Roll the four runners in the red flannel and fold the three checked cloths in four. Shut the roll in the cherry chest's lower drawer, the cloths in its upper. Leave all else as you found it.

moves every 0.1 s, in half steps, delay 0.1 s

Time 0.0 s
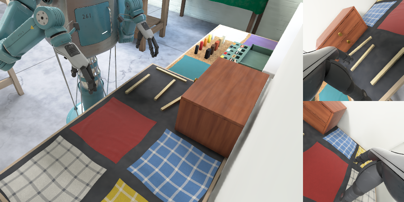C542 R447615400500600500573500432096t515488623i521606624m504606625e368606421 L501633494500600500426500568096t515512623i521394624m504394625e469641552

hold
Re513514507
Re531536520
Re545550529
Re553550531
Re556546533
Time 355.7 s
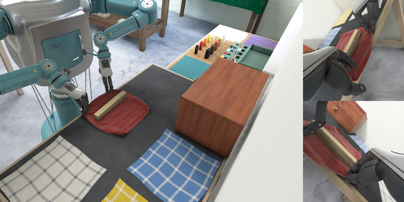C542 R438667417524596487585472456000t515541625i522550626m505548625e351618384 L455666457500600501460499592050t515485625i521421625m504420625e502593520

L505506517511510504500
L509500518511510504500
L509496518511512504500
L508496520511512504500
L507496522511512504500
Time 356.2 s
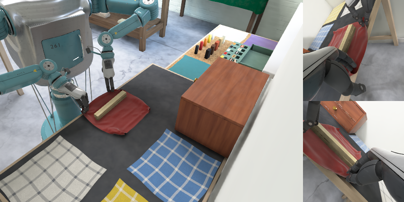C542 R438667417524596487585472456000t515541625i522550626m505548625e351618384 L457667462497599511469488595050t515485625i521421625m504420625e503590524

L506496525513514505500
L503496527516514503500e502474513
L503496529516514503500e499472510
L503496527514514503500
L503494527514514503500
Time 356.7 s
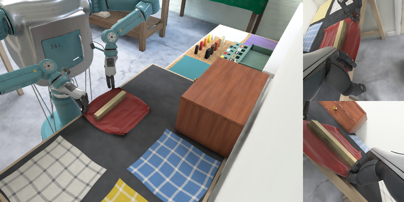C542 R438667417524596487585472456000t515541625i522550626m505548625e351618384 L458665470496597524482476595050t515485625i521421625m504420625e504585529

L503490522512510502500
L504482514
L502478507498498499500
L504484495489488496500
L506494483481480493500
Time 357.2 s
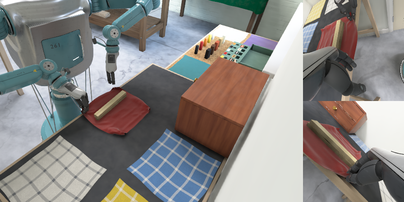C542 R438667417524596487585472456000t515541625i522550626m505548625e351618384 L459662474497596528486472595050t515485625i521421625m504420625e504580533

L508500477479476493500
L507502475477474492500
L507502475475474491500
L507502475475474491500
L506506477475476491500e499530478
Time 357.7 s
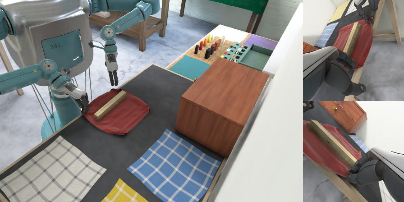C542 R438667417524596487585472456000t515541625i522550626m505548625e351618384 L461662467499600508463493593050t515485625i521421625m504420625e504586532

L503510480475476491500e495532471
L499516485477476488500
L494522487477476486500
L491526490480476484500
L490526492481476483500
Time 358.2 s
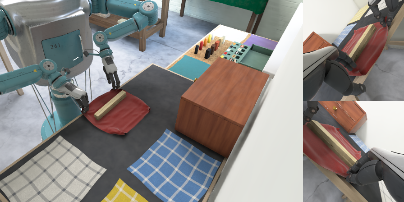C542 R438667417524596487585472456000t515541625i522550626m505548625e351618384 L461665462510599487444516581050t515485625i521421625m504420625e503596524

L490526492481476483500
L490526492480478484500
L493520495485482488500e472544460
L494512498490488492500
L498506499
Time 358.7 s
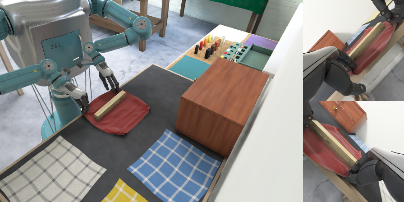C542 R438667417524596487585472456000t515541625i522550626m505548625e351618384 L459671459526593475433536565050t515485625i521421625m504420625e496612511

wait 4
Lm500501501
hold
Lt500502500i500499501m500500501
L499500497t500504500i500497500m500497500
L499496497500504500500i500497500
L495492490500510500500t500502500m500497500
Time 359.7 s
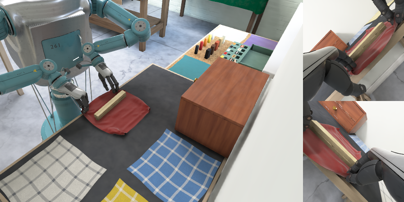C542 R438667417524596487585472456000t515541625i522550626m505548625e351618384 L459671459528593475433538564053t515487625i521419626m504419626e494613509

L491488482502514501500m500499500
L487492472501520503500
L485498465501524503500
L494504468502520501500e503476497
L502508475500512500500
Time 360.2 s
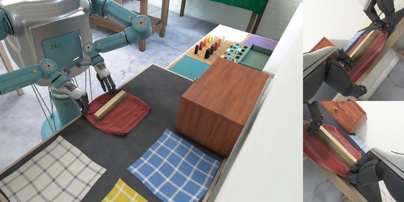C542 R438667417524596487585472456000t515541625i522550626m505548625e351618384 L456670453523593472443536573057t515489625i521417625m504417626e495609509

L508508484499506502500
L513506488
L514502490
L514500490
L514500490
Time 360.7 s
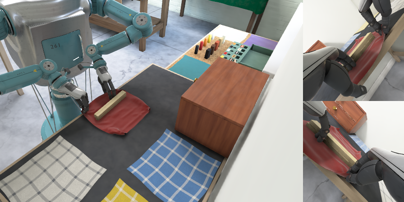C542 R438667417524596487585472456000t515541625i522550626m505548625e351618384 L458671449521593471447536577057t515489625i521417625m504417626e496607510

L512500491
L508496496
L503492499
L500490500
L498486499e501486496
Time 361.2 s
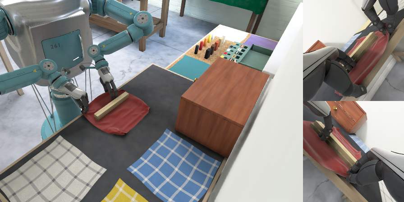C542 R438667417524596487585472456000t515541625i522550626m505548625e351618384 L461670447521593471447536577057t515489625i521417625m504417626e497605511

L500484500
L500484500
L499488502
L500492500
hold
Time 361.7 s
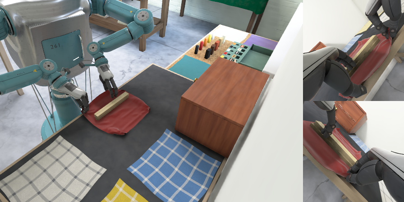C542 R438667417524596487585472456000t515541625i522550626m505548625e351618384 L461667447521593471447536577057t515489625i521417625m504417626e498603511

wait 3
Li500501500m500501500
L499500502t500495500i500505500m500505500
L499498504502500501500
L498498506i500505500m500505500
L498498506502500501500t500496500i500505500m500505500
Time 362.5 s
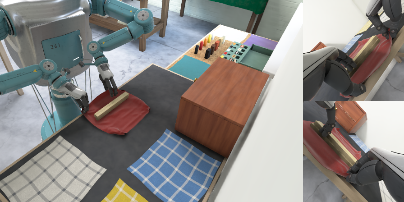C542 R438667417524596487585472456000t515541625i522550626m505548625e351618384 L460666448520594471447535577049t515485625i521422625m504421626e498602511

Lt500496500i500505500m500506500
L499500502502500501500t500496500i500505500m500506500
L499502504t500496500i500505500m500506500
L499502504501500503500t500495500i500505500m500506500
Lt500495500i500505500m500506500
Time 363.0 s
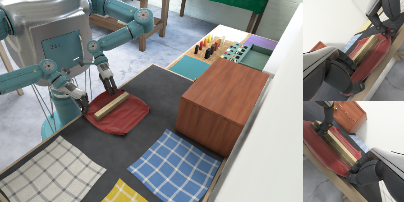C542 R438667417524596487585472456000t515541625i522550626m505548625e351618384 L460666449520594472446534577035t515480625i521430625m504430626e498602511

L499500502502500501500t500495500i500505500m500506500
L499500504502500501500t500495500i500505500m500506500
L499500504t500495500i500505500m500506500
L499500504502500501500t500494500i500505500m500506500
L499502504t500494500i500505500m500506500
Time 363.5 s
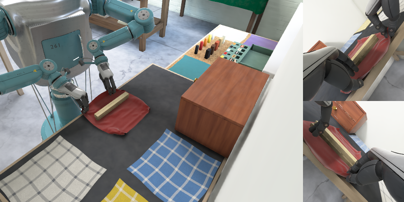C542 R438667417524596487585472456000t515541625i522550626m505548625e351618384 L460666450519595474446532578019t516472625i521437625m504440626e498602512

L499502502502500501500t500494500i500505500m500506500
L499502502501500503500t500494500i500505500m500506500
L501500503501500503500t499494500i500506500m500506500
L499500504502500501500t499494500i500506500m500506500
L499502504502500501500t500494499i500506499m500505499
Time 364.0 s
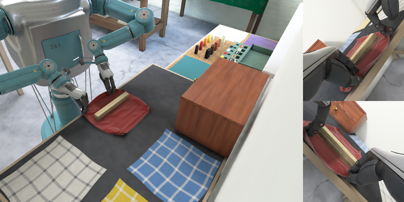C542 R438667417524596487585472456000t515541625i522550626m505548625e351618384 L460667450518595475446530578001t515463625i521445626m504449626e499602512

Lt500494500i500506499
L499500502502500501500t500493499i500505499
L500500500t500492499
L500500500t501490497i499506498m500504498
Lt502478491i498514494m501508496
Lt504467484i497522489m501512493
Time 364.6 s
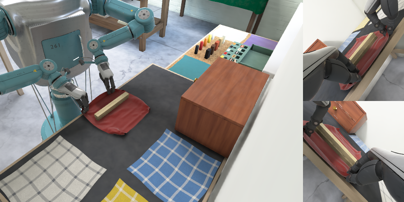C542 R438667417524596487585472456000t515541625i522550626m505548625e351618384 L459667451517596476446529579000t515460626i521449626m504451626e499602512

Lt505465482i498524488m501513493
hold
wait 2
R503496499500498500500 L503496499
R503492497 L506492496501502503500e501482503
R504488495501496503500 L511486493503504503500
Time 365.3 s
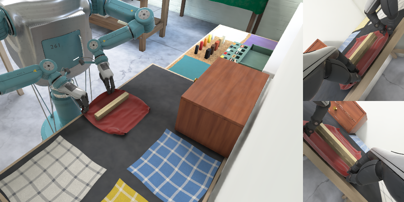C542 R438666417524596487586472456000t515541625i522550626m505548625e351618384 L460667451517596476446529579000t515459625i521449626m505452626e499602513

R504484495501492504500 L513482492506504502500
R506480494501492504500 L515480493506502502500
R507478492502492505500e501470492 L516478491505502504500
R510478489504492508500 L517480489506502506500
R514480490503492510500 L519480488509502505500
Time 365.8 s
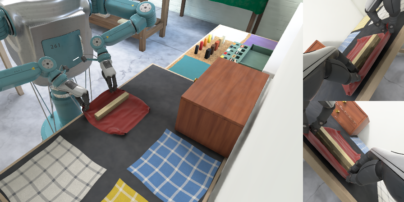C542 R439662416522597489589476461000t515541625i522550626m505548625e351613383 L463662449514597480447524581000t515459625i521449626m505452626e500595516

R517480489505492510500 L519480488511500506500
R519480488505492510500 L517480487510500508500
R520482486504492512500 L520482486510500508500
R520486486504492514500 L520484486512500508500e497470503
R522488485505492515500 L522486485514500507500
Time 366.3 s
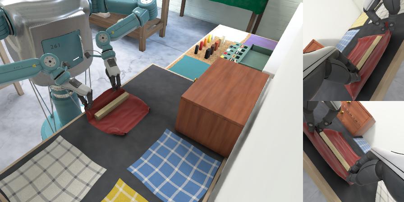C542 R443657413513599495593486467000t515541625i522550626m505548625e354606381 L467657446508599489446514583000t515459625i521449626m505452626e501588519

R523488483505492515500 L523490483514500509500
R526492481505492517500 L523494483514500509500
R525496483505494517500 L523496483514500509500
R525500483505494517500e533480503 L524500481514500509500
R523504483505494517500e534482506 L525504483514500509500
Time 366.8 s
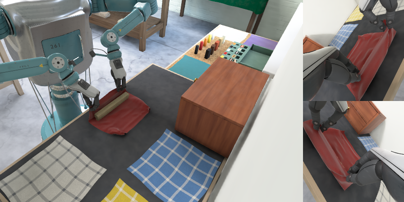C542 R449655409498600500596502473000t515541625i522550626m505548625e361600381 L473655442500600502446498584000t515459625i521449626m505452626e501583518

R523508483503496516500 L525510483514500509500
R522512485503498516500 L522512485514500509500
R520518486503500516500 L520518486514500509500e492502480
R519520488503500516500 L519520488514500509500
R515522488503500516500 L517520489514500507500
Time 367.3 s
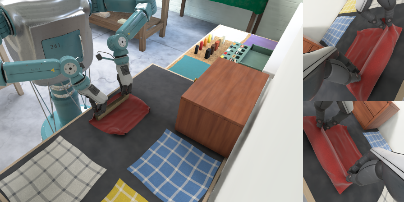C542 R455657405483599504596517477000t515542625i522550626m505548625e371598384 L479657438491599514447483583000t515459625i521449626m505452626e499583515

R514520490504500514500 L513522492513500507500
R509516493502500511500 L509518493511500506500
R506512496502500507500 L506512496507500505500
L503506499
hold
